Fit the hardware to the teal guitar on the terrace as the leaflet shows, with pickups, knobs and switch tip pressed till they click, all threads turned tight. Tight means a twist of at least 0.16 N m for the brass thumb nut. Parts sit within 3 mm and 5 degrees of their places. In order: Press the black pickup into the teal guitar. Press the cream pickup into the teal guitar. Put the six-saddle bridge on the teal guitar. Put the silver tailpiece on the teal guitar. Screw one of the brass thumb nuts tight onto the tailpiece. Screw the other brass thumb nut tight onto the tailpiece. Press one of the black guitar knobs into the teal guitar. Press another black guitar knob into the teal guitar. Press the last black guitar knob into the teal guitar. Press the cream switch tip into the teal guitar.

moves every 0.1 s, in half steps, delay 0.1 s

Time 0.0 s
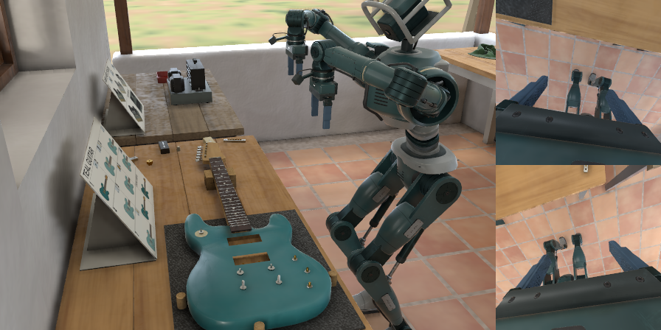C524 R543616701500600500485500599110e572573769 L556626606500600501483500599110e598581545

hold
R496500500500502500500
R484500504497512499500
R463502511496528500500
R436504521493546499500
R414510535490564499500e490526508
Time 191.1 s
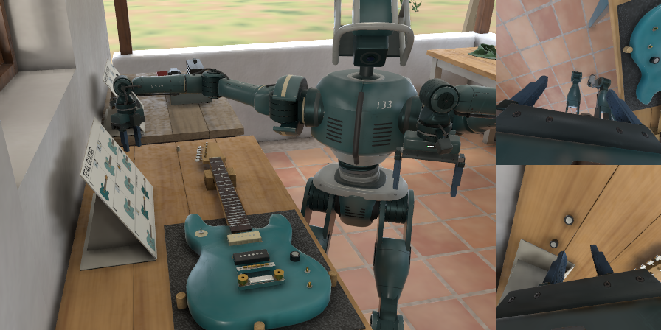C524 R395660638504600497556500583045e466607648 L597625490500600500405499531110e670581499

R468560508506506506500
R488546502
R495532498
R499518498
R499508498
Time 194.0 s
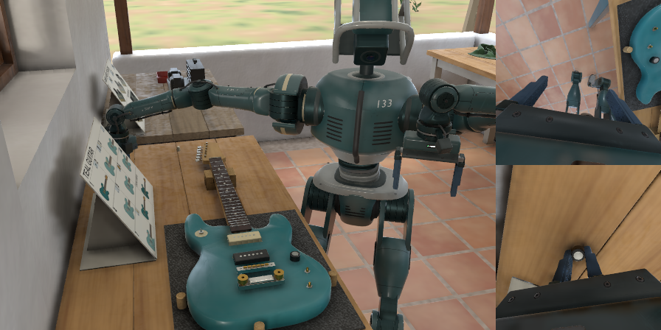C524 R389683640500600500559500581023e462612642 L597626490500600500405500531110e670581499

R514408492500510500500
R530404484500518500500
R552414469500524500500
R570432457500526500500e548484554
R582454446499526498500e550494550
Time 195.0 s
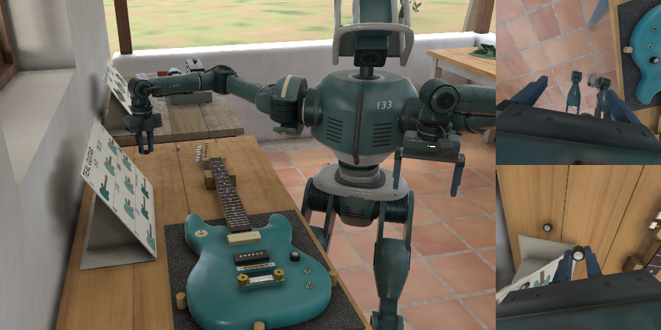C524 R419655618499600500584501555023e481606662 L597625490500600500405500531110e670581499

R587502425500526496500e508502507
R586500423498526496500
R584500420499526498500
R582502421499526498500
R580502417499526498500e472500479
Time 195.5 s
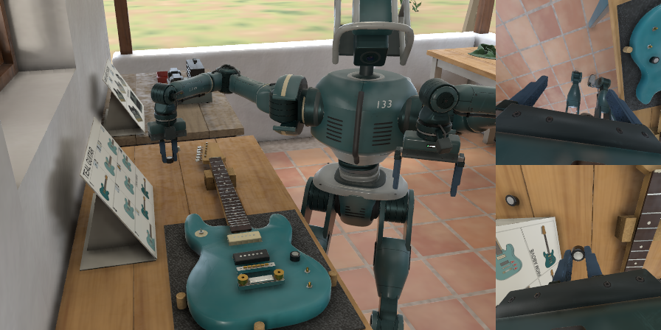C524 R438655601500600500593500536023e481605662 L597626490500600500405500531110e670581499

R578502418499526498500e462504468
R577500415499526498500e452506458
R574500414499526498500e444500444
R572500415499526498500e440502432
R569500414499524498500e437508423
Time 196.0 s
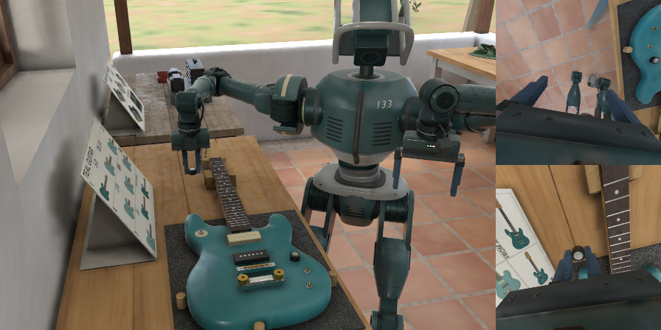C524 R458655579500600500599500513023e470605653 L597626490500600500405500531110e670582499

R567500413499524498500
R566500412500526500500
R566500412500526500500
R565500410500526500500
R565500410499526498500
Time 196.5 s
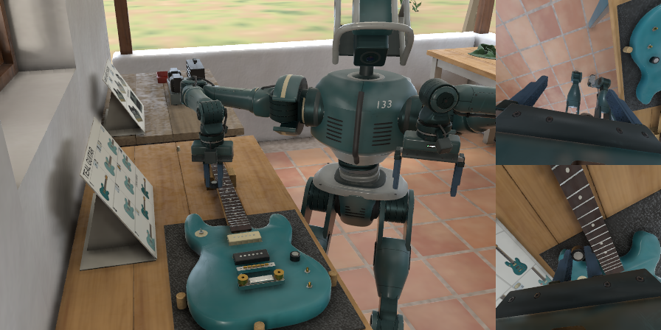C524 R476655556499600500600501491023e454607627 L597626490500600500405500531110e670582499

R565500410499526498500
R564500408499526498500
R562500409500526500500e501506369
R562500409500526500500
R564498408498526501500
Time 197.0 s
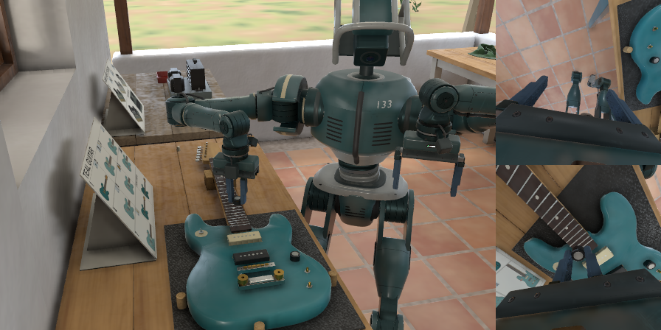C524 R492656532500600500595500468023e449611593 L597626490500600500405500531110e670582499

R565498410497526499500
R565500410497526499500
R565500410500524500500
R565500410500524500500
R566500412498526501500
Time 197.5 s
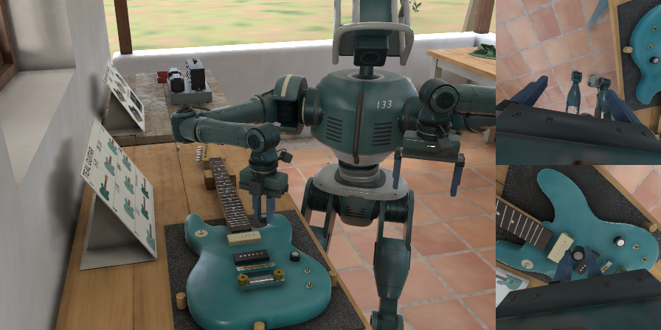C524 R509656508499600500585500447023e459612562 L597626490500600500405500531110e670582499

R568502412497526499500
R569508414499524498500
R565514419499524498500
R551526438498520501500
R533536461498514501500
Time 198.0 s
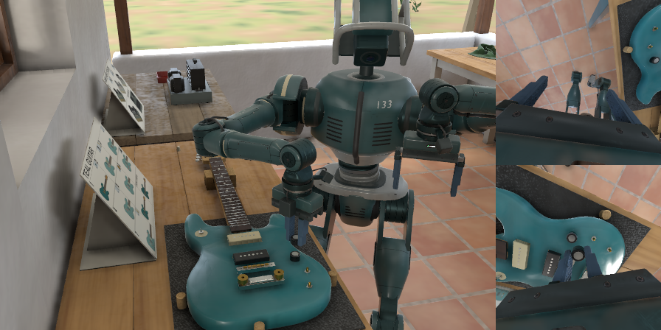C524 R527657485499600500571500430023e477612540 L597626490500600500405500531110e670582499

R515536481
R503528494499502498500
R499516498
R498510501
hold
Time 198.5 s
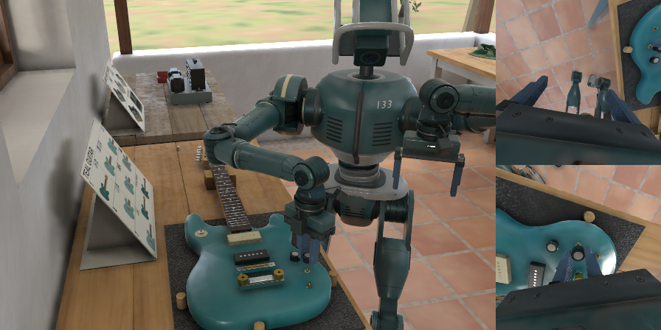C524 R531665480499600499566500425023e482615536 L597626490500600500405500531110e670582499

hold
hold
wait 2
R500510500
R500520500
R500522500
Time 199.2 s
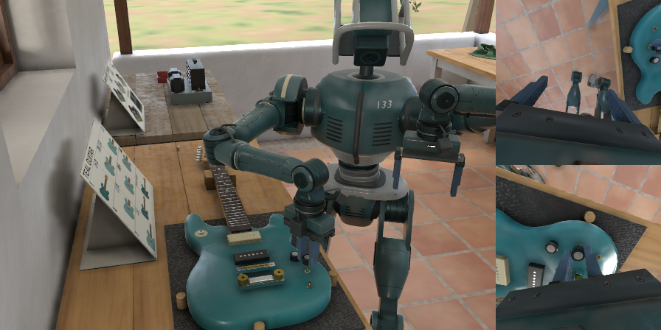C524 R531667480499600499566500425023e482616537 L597626490500600500405500531110e670582499

R500516500
R500512500
R500512500
hold
hold
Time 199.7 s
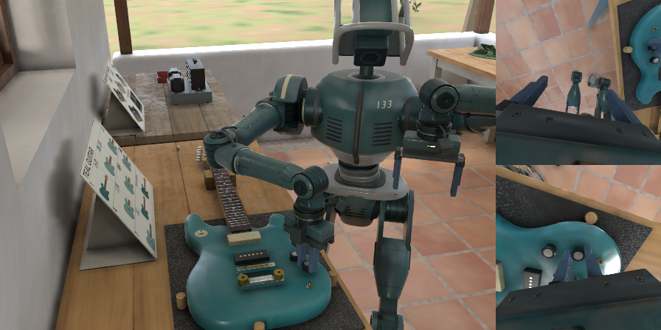C524 R531670480499600499566500425023e482618537 L597626490500600500405500531110e670582499

hold
R500508500
R500518500
R500524500
R500528500
R500528500
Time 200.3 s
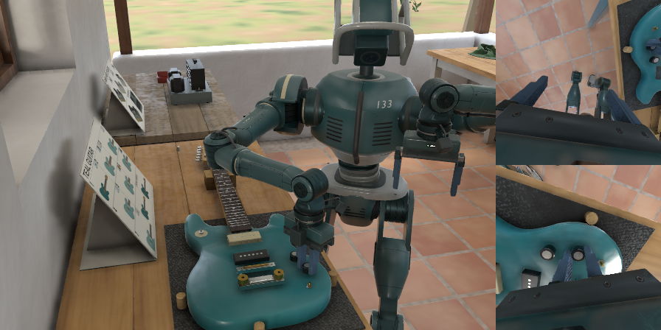C524 R531671480499600499566500425023e482618537 L597625490500600500405500531110e670582499

R500528500
hold
hold
R500520500
R500510500
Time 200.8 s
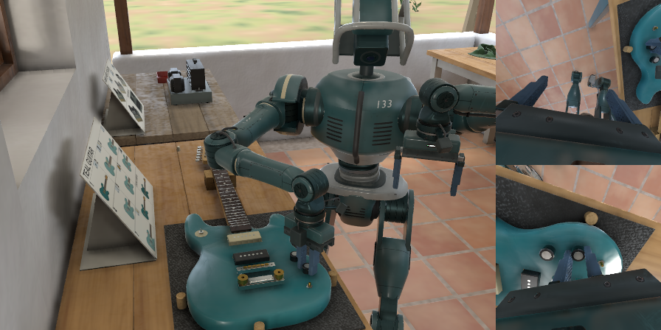C524 R531672480499600499566499425023e482619537 L597626490500600500405500531110e670582499

R500502500
R500496500
R500494500
hold
hold
R500494500500500500512
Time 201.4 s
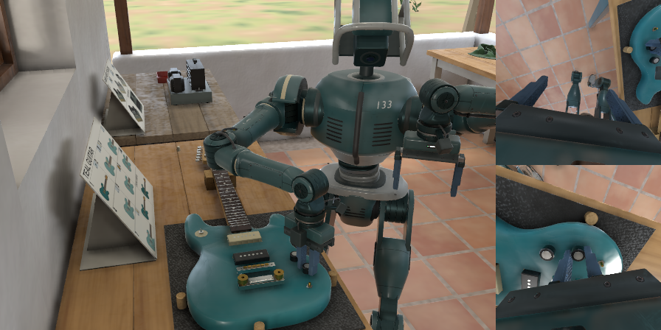C524 R531672480499600499566500425023e482619537 L597626490500600500405500531110e670582499

hold
hold
hold
hold
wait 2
R499466503
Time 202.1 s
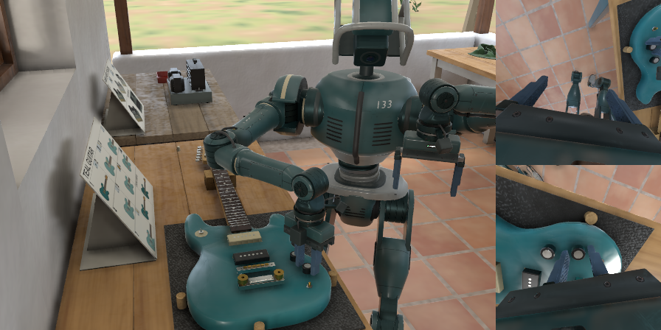C524 R531671480499600499566500425035e482618537 L597626490500600500405500531110e670582499

R494434510500502500510
R474428537502514499500e463460525
R456446565503524496500e443476545
R443466584504530495500e430492563
R438482591504530495500e428500576
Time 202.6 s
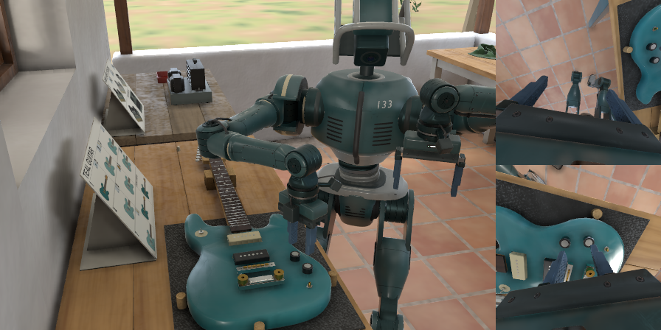C524 R525657489501600500558499418045e472612545 L597626490500600500405499531110e670581499

R437494594504530495500e429504587
R438500595504530495500e432504596
R438502595504530495500e439500602
R437502594504530495500
R437502594504532495500
